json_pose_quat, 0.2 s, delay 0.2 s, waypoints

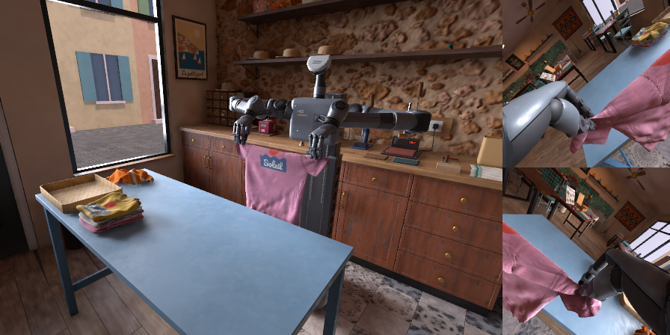R 519 -171 308, 19 1 -98, 98 8 19, 0, tips 16 39 125, 24 52 126, 6 51 126, -13 48 121. L 521 206 304, 18 -1 -98, -98 11 -18, 0, tips 16 -35 125, 24 -51 125, 6 -51 125, -13 -48 121. Base. Camera 1481 616 562, -76 -58 -30, -61 79 2
{"right": {"position": [0.519, -0.171, 0.308], "rotation": [0.066, 0.675, 0.732, 0.066], "gripper": 0.000, "thumb": [0.016, 0.039, 0.125], "index": [0.024, 0.052, 0.126], "middle": [0.006, 0.051, 0.126], "ring": [-0.013, 0.048, 0.121]}, "left": {"position": [0.521, 0.206, 0.304], "rotation": [0.063, -0.664, 0.743, -0.063], "gripper": 0.000, "thumb": [0.016, -0.035, 0.125], "index": [0.024, -0.051, 0.125], "middle": [0.006, -0.051, 0.125], "ring": [-0.013, -0.048, 0.121]}, "base": [0.000, 0.000, 0.000]}

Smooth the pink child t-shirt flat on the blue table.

{"right": {"position": [0.519, -0.171, 0.268], "rotation": [0.065, 0.674, 0.733, 0.066], "thumb": [0.023, 0.078, 0.105], "index": [0.022, 0.030, 0.115], "middle": [0.006, 0.038, 0.119]}, "left": {"position": [0.521, 0.206, 0.264], "rotation": [0.063, -0.660, 0.746, -0.062], "thumb": [0.021, -0.074, 0.106], "index": [0.022, -0.028, 0.114], "middle": [0.006, -0.040, 0.119]}}
